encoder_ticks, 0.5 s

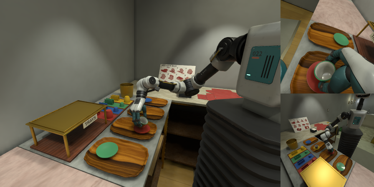R joints 2 45 110 75 -78 -25, 400 -307 54, -18 18 -97, 71 71 0, 44, tips 15 15 124, 24 74 125, 6 74 125, -9 41 57, -21 41 52. Torso joints 378. Base. Camera 530 321 445, -17 -93 -32, -98 18 2
2070,2555,3303,2900,1157,1765,44,15,15,124,24,74,125,6,74,125,-9,41,57,-21,41,52,378,0,0,2048

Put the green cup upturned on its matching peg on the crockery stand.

1886,2384,3515,2367,1305,1655,29,17,45,117,22,60,122,6,60,121,-10,43,56,-21,41,52,378,0,0,2048
